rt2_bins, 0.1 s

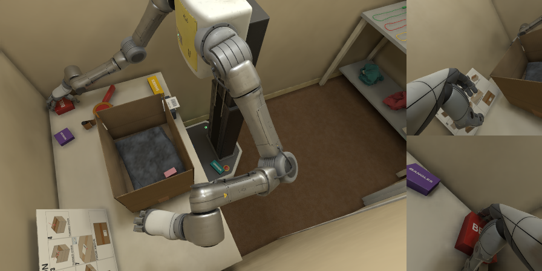R 749 -336 801, 10 -11 -99, 99 5 9, 104, tips 9 -10 133, 26 125 129, 6 141 127, -14 129 126. L 439 540 1123, 22 -13 -97, -83 49 -26, 50, tips 13 -18 134, 24 -83 135, 7 -84 135, -12 -84 131. Base. Camera 365 700 1886, -21 -44 -87, -92 39 2

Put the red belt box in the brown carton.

0 133 128 128 128 128 128 0 128 128 128 128 127 128 128 128 128 128 128 128 128 128 128 128 128 128 131 128 128 128 128 128 128 128 128 128 128 128 128 128 128 128
